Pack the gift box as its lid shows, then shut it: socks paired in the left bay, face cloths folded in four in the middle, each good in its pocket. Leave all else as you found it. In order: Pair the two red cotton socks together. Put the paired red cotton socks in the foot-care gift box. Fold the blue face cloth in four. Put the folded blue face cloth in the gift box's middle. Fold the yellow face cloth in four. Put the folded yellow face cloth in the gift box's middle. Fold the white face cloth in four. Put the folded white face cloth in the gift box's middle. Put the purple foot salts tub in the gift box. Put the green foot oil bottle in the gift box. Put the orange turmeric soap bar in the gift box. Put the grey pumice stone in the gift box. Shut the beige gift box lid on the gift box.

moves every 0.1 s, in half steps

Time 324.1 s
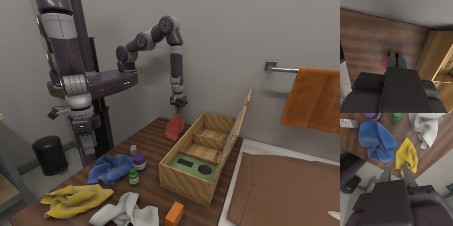C523 R427581370500600500526500403036e417456383 L512600483509599513586499450008e496476481

L503440519514500493500
L505438518516500492500
L506438515516500492500
L503440514516498492500
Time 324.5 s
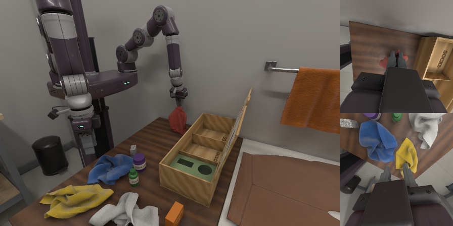C523 R427581370500600500526500403036e417456383 L514587486515596523586499450008e490465481

L503440514514498493500
L502438512514500493500
L503436510516500492500
L500438509516500492500
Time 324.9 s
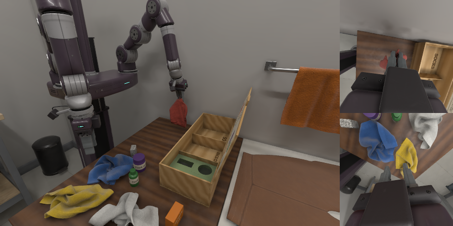C523 R427581370500600500526500403036e417456383 L515576488520593532586499450008e482457482

L499438507516500492500
L499438507516500492500
L498438505516498492500
L498436505515498490500
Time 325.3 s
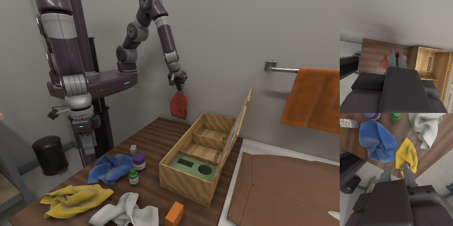C523 R427581370500600500526500403036e417456383 L515563489525587542586499450008e474450482

L498436505513500491500
L497436504514500493500
L497438504512498493500
L498438501511500494500
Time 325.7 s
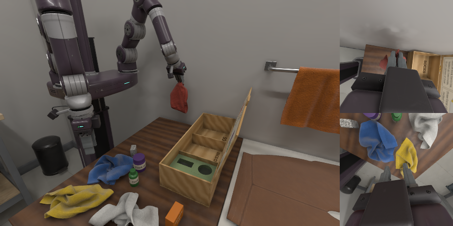C523 R427581370500600500526500403036e418456383 L514548489531580551587499450008e467445484

L496438502509500495500
L496438502509500495500
L496440502509498495500
L496438502509498495500
